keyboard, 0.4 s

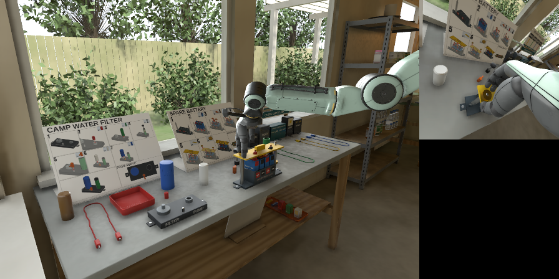R 126 331 955, 0 100 0, 0 0 100, 40, tips 19 27 148, 30 86 150, 8 86 150, -14 48 79. Base. Camera 481, 0 28 96, 100 1 0

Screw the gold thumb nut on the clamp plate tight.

> f1 q12 ring 0 0 1
